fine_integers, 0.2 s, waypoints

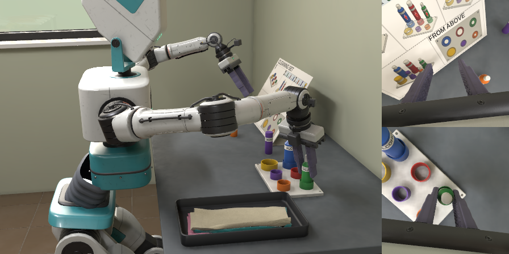R 606 -209 66, 25 18 -95, 57 -82 0, 31. L 568 404 164, 50 -29 -82, -50 -87 0, 56. Base. Camera 105 -1472 654, 11 94 -32, 99 -12 -2
60567,-20885,6562,-28736,-8971,-4580,3055,56831,40424,16382,27607,-7423,8677,5648,0,0,0

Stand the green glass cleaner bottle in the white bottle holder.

60583,-20856,6687,-28682,-9150,-4595,5159,56828,40424,16386,27636,-7429,8648,5648,-16,-8,-2
